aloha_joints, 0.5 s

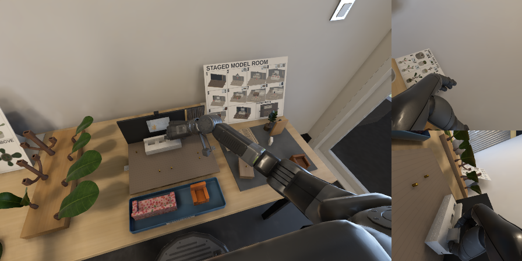R joints 33 20 -42 77 70 -44 -81, 546 -35 48, 53 17 -83, -1 98 19, 15, tips 14 26 124, 15 67 125, 7 45 63, -10 43 56, -22 42 51. L joints -26 12 74 128 103 -51 44, 249 485 377, 81 -57 13, -57 -82 -3, 96, tips 15 12 123, 21 -106 124, 4 -106 125, -13 -107 122, -28 -104 102. Torso joints 371. Base. Head -14 50. Camera 65 -18 664, 62 -16 -77, -25 -97 0
[-0.459, 0.203, 1.288, 2.242, 1.804, -0.893, 0.763, 1.00, 0.015, 0.012, 0.123, 0.021, -0.106, 0.124, 0.004, -0.106, 0.125, -0.013, -0.107, 0.122, -0.028, -0.104, 0.102, 0.578, 0.352, -0.726, 1.345, 1.214, -0.766, -1.417, 0.16, 0.014, 0.026, 0.124, 0.015, 0.067, 0.125, 0.007, 0.045, 0.063, -0.010, 0.043, 0.056, -0.022, 0.042, 0.051, 0.371, 0.000, 0.000, 0.000, -0.250, 0.879]

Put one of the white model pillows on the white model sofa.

[-0.459, 0.203, 1.288, 2.242, 1.804, -0.893, 0.763, 1.00, 0.015, 0.012, 0.123, 0.021, -0.106, 0.124, 0.004, -0.106, 0.125, -0.013, -0.107, 0.122, -0.028, -0.104, 0.102, 0.583, 0.348, -0.725, 1.329, 1.229, -0.775, -1.422, 0.00, 0.014, 0.029, 0.124, 0.015, 0.064, 0.125, 0.007, 0.045, 0.063, -0.010, 0.044, 0.056, -0.021, 0.041, 0.052, 0.371, 0.000, 0.000, 0.000, -0.249, 0.879]
